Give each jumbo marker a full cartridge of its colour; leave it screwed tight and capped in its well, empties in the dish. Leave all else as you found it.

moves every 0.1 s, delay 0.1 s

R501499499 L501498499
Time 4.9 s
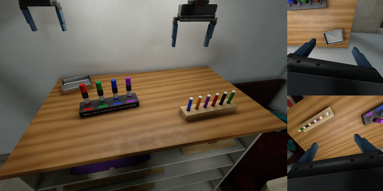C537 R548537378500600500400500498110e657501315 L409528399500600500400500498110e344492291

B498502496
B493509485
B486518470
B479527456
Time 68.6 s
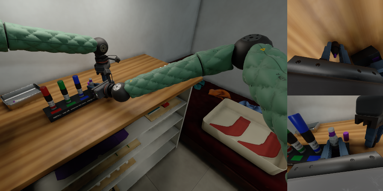C537 R435595399416518551552500585020e597537361 L449606424500600500494500400024e368516331

L497462488500495501500
L493451479500490500500e490481484
L489444469501485500500e485475476
L486446462500482500500e481476471
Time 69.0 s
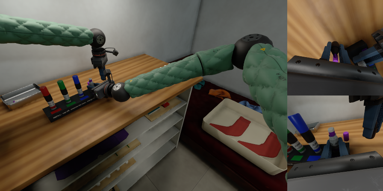C537 R435595399416518551552500585020e597537360 L447593420500600500501500400024e365510326

L486454459499481500500e480482471
L485463459499481500500e480487472
L488488467499485500500e485497482
L492510476499489500500
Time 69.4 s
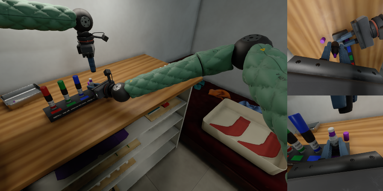C537 R435595399416518551552500585020e598537361 L440573402500600501530501405024e353500310

L496518487499493500500
L499514495
L502507498
hold
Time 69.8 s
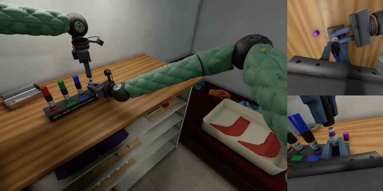C537 R435595399416518551552500585020e598537361 L438579397500600500538499408024e351502308

L501498499
hold
hold
L501499499
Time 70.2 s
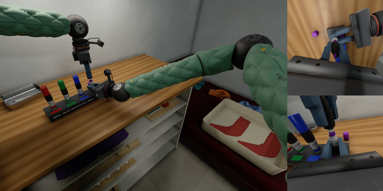C537 R435595399416518551552500585020e598537361 L438580397500600500538500408024e351502308

hold
L501499499
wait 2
L501501499
L501505499501500501500
L501508498
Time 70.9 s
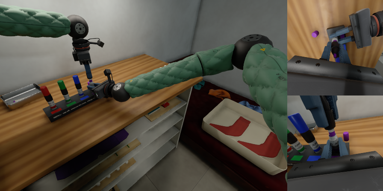C537 R435595399416518551552500585020e598537361 L438580397500600500538500408024e351502309

L501510498
L501509499
L501507500500502500500
L501504500500512500500e503506507
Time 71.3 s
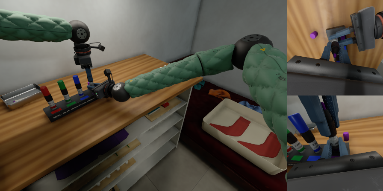C537 R435595399416518551552500585020e598537361 L439585397499600500538500408024e351504309

L501501499500524500500e502506506
L501500499500539500500
L501500499500551500500e498516507
L500500500500557500500
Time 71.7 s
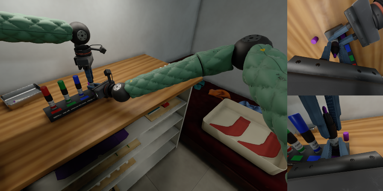C537 R435595399416517552552500585020e598537361 L439586397499600500495500400024e349507310

L501500500500556500500e498516507
L501500500500556500500e499514507
L501500500501556499500e499513506
L501500500501557499500
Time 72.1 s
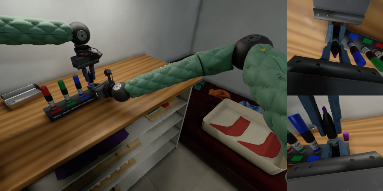C537 R435595399416518552552501585020e598537361 L438586397500600500424499435024e348512311

L501500500501556499500e499515506
L502500500501556499500
L502500500501555499500e501511506
L502500500501557499500
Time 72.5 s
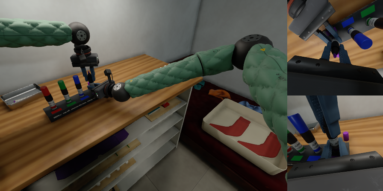C537 R435595399416518552552500585020e598537361 L438586397500600500401500510024e346516311

L502500500500557499500
L502500500500557499500e501513507
L503500500500557499500
L503500500500557499500e501511506
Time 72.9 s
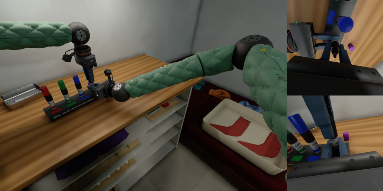C537 R435596399416518551552501585020e598538361 L438586397500600499439500579024e346520312

L503500500500556499500
L503500499500555499500e501510505
L503500499500557499500
L503500499500557499500e501511505
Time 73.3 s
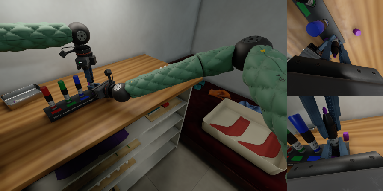C537 R435595399416517551552501585020e598538361 L438586397499600499505501600024e345522313

L503500499500557499500
R500499499 L502500499500556499500e501510505
L502500499500556499500
L502500499500555499500e502508505
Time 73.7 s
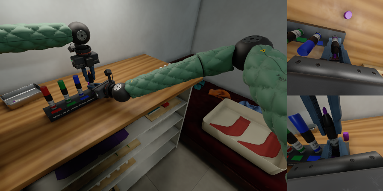C537 R435595399416517552552500585020e598538361 L438586397499600500577501564024e345525313

L502500498500556499500
L502500498500557500500e501511505
L501500499500557500500e501511505
L501500499499555499500
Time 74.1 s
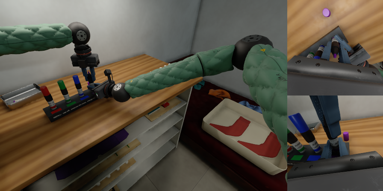C537 R435595399416517552552500585020e598538361 L438586397499600500599501489024e344528314

L501500499500538499500e502507504
L501500499500516500500
hold
hold
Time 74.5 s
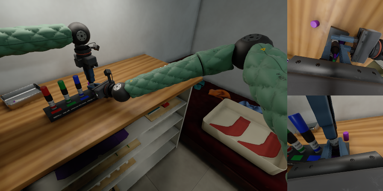C537 R435595399416518552552500585020e598537361 L439586397500600500579500439024e344530314

L501500499500498500510
L501500499500493500500
L501500499500474500500
L501499499500454500500e502498502
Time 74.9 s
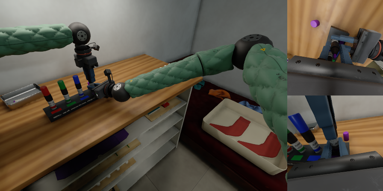C537 R435595399416518551552500585020e598537361 L439586397499600500582500442034e344530314

L500497498501444500500
L501497498501443500500e503495502
L501499499500443500500
L501498500500443500500e504497504
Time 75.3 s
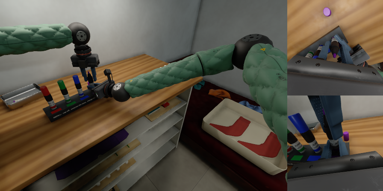C537 R435595399416518551552500585020e598537361 L439586397500600500597500522034e344527313

L501498499500442500500e504495503
L501498499500443500500
L501498499500442500500e504495503
L501498499500442500500
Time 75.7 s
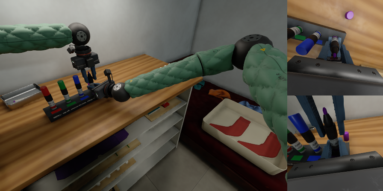C537 R435595399416518551552500585020e598537361 L439586397500600500557500582034e345525313

L501498499500443500500e505493503
L501499499500442500500
L501498499500443500500e505495504
L501499499500443500500
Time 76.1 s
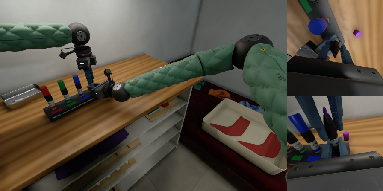C537 R435595399416517551552500585020e598537361 L439586397501600500466500594034e345521312

L501498499500442500500e505493503
L501498499500443500500
L501497499500441500500e507492504
L501499499500442500500
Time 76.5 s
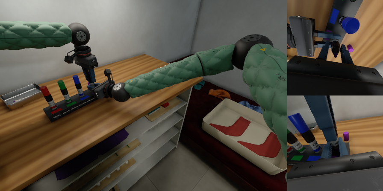C537 R435595399416517551552500585020e598537361 L439586397500600500407500538034e346517311

L501498500500442500500e506493504
L500499499500441500500
L500498499500443500500e506492503
L500498499500443500500
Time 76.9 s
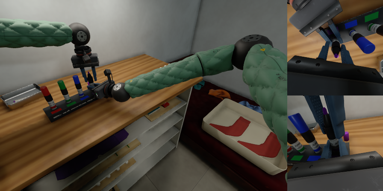C537 R435595399416518551552500585020e598537361 L439587397500600500410500456034e347513311

L501498499500442500500e508490504
L501499499500443500500
L501498499500442500500e508490504
L501498499500443500500
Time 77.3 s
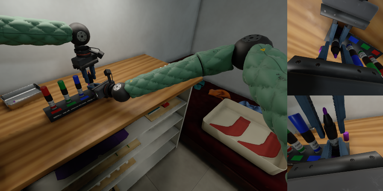C537 R435595399416517551552500585020e598537361 L438587397500600500464500407034e349509310

L501497499500443500500e509489504
L501498499500459500500
L501498499501481500500
hold
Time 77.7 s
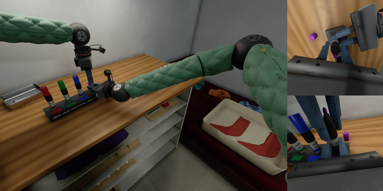C537 R435595399416517551552500585020e598538361 L438586397500600500540500408034e350504310

L501499499500500501500
hold
L501498499500500500466
L500498499500501500500
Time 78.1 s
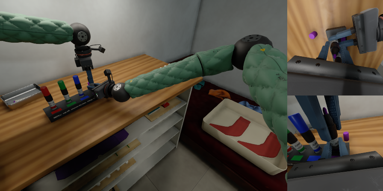C537 R435595399416517551552500585020e598538361 L439587397499600500541500409034e351504310

L500498499500504500500
L501499499500520500500
L501499499500541500500e499512506
L501499499500555500500
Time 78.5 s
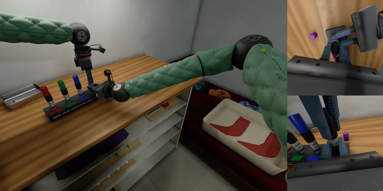C537 R435595399416517551552500585020e598538361 L438587397500600500522500402024e350507310

L501499499500558500500e499515507
L501499499500557500500
L501499499500557500500e499514506
L501499500500558500500
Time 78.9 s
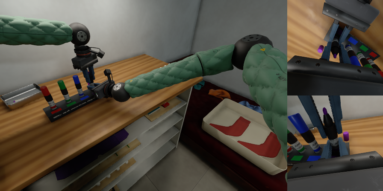C537 R435595399416518552552500585020e598537361 L438586397500600500451500413024e348510311

L501499500500558500500e500513507
L501499500500559500500
L501499500501558500500e500512506
L501499500501557499500
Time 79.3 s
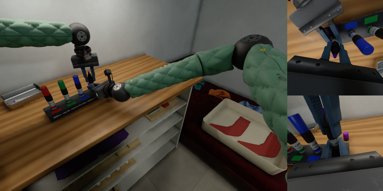C537 R435595399416517552552500585020e598538361 L438587397500600500401500489024e347516311

L502499500500558499500e500513506
L502499500500557500500
L502499499501556500500e501509505
L502499499501555499500
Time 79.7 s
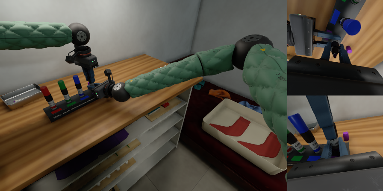C537 R435595399416517552552501585020e598538361 L438587397500600500425500567024e346520312

L502498499500557499500e501509505
L502498499500556500500
L503498499500555500500e502509506
L502498499500556499500
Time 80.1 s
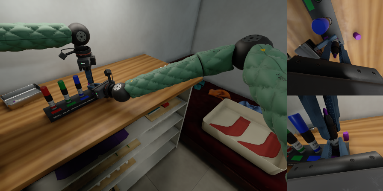C537 R435595399416517552552500585020e598538361 L438587397500600500487500599024e345522312

L502498499500555499500e501510505
L502498499500555499500
L502498499500554500500e502510506
L502498499500555500500
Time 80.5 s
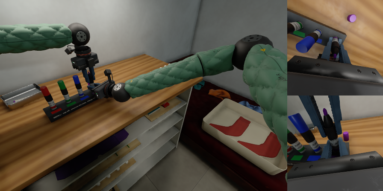C537 R435595399416517552552500585020e598538361 L438587397500600500571500571024e344526313

L502498499500555500500e502508505
L501498498500556499500
L501498498500555499500e502509505
L501498499500555500500
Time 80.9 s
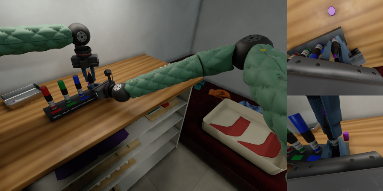C537 R435595399416517551552500585020e598538361 L438587397500600500600500508024e344528313

L502498499500555500500e503508506
L502498499500540500500
L501498499500517500500
hold
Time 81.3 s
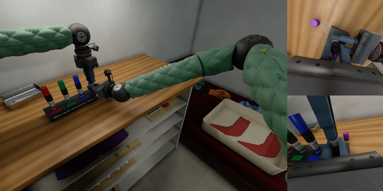C537 R435595399416517551552500585020e598538361 L438587397499600500579501438024e344531314

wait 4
L501497499
hold
hold
L501497498500498500510
